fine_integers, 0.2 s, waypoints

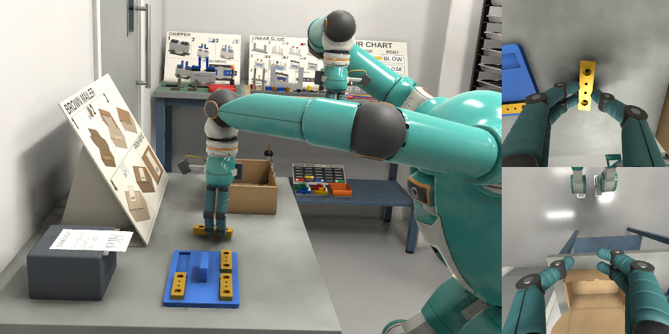R 366 -69 173, 0 0 -100, 0 100 0, 33, tips 0 -25 145, 12 25 146, -12 25 146. L 621 201 23, 1 3 -100, -18 -98 -3, 15, tips 0 16 145, 12 -16 146, -12 -16 146. Base. Camera 621 1230 451, -5 -96 -28, -100 4 5
36559,-6890,17318,-10,-31412,-1,3288,0,-2536,14510,1152,2462,14622,-1152,2462,14622,62085,20118,2337,-30951,2740,-57,1498,0,1627,14476,1151,-1555,14638,-1151,-1608,14616,0,0,0

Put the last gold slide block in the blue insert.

36549,-6891,17323,-10,-31414,-3,3352,0,-2583,14504,1152,2497,14631,-1151,2497,14631,62693,21395,3536,-31144,-241,-74,49,0,933,14221,1151,-1020,14483,-1152,-1065,14462,11,-15,0
